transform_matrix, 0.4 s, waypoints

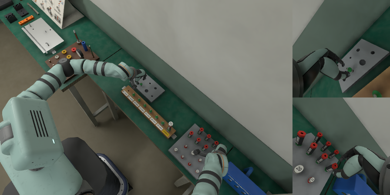R 600 -403 902, 0 0 -100, 100 0 0, 19, tips 13 17 104, 13 61 105, 5 37 63. L 632 130 870, 0 0 -100, -100 1 0, 17, tips 13 -19 105, 13 -60 105, 5 -37 62. Base. Camera 245 -326 1836, 31 33 -89, 72 -69 0
right matrix: 0.000 1.000 -0.002 0.600 1.000 0.000 0.002 -0.403 0.002 -0.002 -1.000 0.902; gripper: 0.019; thumb: 0.013 0.017 0.104; index: 0.013 0.061 0.105; middle: 0.005 0.037 0.063
left matrix: -0.008 -1.000 -0.002 0.632 -1.000 0.008 0.000 0.130 0.000 0.002 -1.000 0.870; gripper: 0.017; thumb: 0.013 -0.019 0.105; index: 0.013 -0.060 0.105; middle: 0.005 -0.037 0.062
base: 0.000 0.000 0.000

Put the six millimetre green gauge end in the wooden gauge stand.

right matrix: 0.000 1.000 -0.002 0.601 1.000 0.000 0.001 -0.403 0.001 -0.002 -1.000 0.902; index: 0.013 0.062 0.105; middle: 0.006 0.037 0.063
left matrix: -0.008 -1.000 -0.002 0.632 -1.000 0.008 0.001 0.130 -0.001 0.002 -1.000 0.848; middle: 0.005 -0.037 0.061
